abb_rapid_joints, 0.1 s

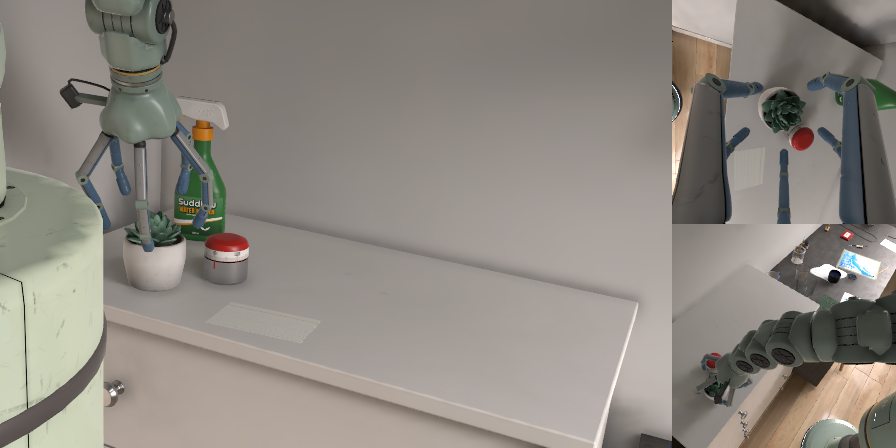R joints 7 18 -26 17 41 9 52, 621 243 107, 36 15 -92, 73 -65 18, 111, tips 0 -60 192, 60 -20 192, 37 51 192, -37 51 192, -60 -20 192. Torso joints 357. Camera -255 -397 431, 88 38 -29, 41 -91 8
MoveAbsJ [6.9,18.4,-26.2,16.9,40.6,9.4,51.8], vmax, fine, tool0;
g_MoveTo 110.9;
Set_thumb [0.0,-59.6,192.0];
Set_index [60.3,-19.6,191.6];
Set_middle [36.8,50.7,191.6];
Set_ring [-36.9,50.7,191.6];
Set_little [-60.4,-19.6,191.6];
Set_torso [356.9];

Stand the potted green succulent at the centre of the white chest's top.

MoveAbsJ [6.7,20.5,-25.3,16.3,32.9,8.3,56.6], vmax, fine, tool0;
g_MoveTo 105.8;
Set_thumb [0.0,-59.7,191.0];
Set_index [55.3,-18.6,191.6];
Set_middle [33.8,46.7,191.6];
Set_ring [-33.9,46.7,191.6];
Set_little [-55.4,-18.6,191.6];
